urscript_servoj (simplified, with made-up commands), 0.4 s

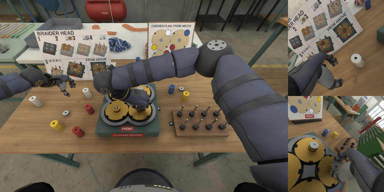R joints 94 -4 -104 93 88 -113 172, 427 20 113, 0 0 -100, 24 -97 0, 21, tips 15 29 124, 24 64 126, 6 64 125, -10 42 56, -22 42 51. L joints 86 72 -105 96 62 -41 41, 570 418 61, 0 0 -100, -100 -4 0, 50, tips 15 -14 124, 24 -79 126, 6 -79 125, -10 -40 66, -21 -39 59. Torso joints 686. Base. Head 0 52. Camera 127 0 571, 62 0 -79, 0 -100 0
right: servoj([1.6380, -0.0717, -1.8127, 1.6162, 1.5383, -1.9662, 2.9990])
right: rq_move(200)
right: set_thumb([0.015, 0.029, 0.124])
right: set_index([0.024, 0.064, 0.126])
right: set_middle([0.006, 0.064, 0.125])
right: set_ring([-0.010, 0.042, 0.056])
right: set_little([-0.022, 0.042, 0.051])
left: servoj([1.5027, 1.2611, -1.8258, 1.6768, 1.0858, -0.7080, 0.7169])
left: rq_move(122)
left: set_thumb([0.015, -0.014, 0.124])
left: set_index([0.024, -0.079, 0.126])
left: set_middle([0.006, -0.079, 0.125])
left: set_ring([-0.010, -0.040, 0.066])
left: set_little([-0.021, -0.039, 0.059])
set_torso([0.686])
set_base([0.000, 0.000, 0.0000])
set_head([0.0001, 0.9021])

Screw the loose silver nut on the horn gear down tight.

right: servoj([1.9820, -0.2326, -2.1645, 1.5619, 1.9727, -1.5840, 3.0056])
right: rq_move(241)
right: set_thumb([0.017, 0.052, 0.116])
right: set_index([0.022, 0.049, 0.120])
right: set_middle([0.006, 0.052, 0.120])
right: set_ring([-0.010, 0.043, 0.056])
right: set_little([-0.021, 0.042, 0.051])
left: servoj([1.5048, 1.2594, -1.8255, 1.6783, 1.0848, -0.7120, 0.7189])
left: set_index([0.023, -0.080, 0.126])
left: set_middle([0.006, -0.080, 0.125])
left: set_little([-0.021, -0.039, 0.060])
set_base([0.000, 0.000, -0.0003])
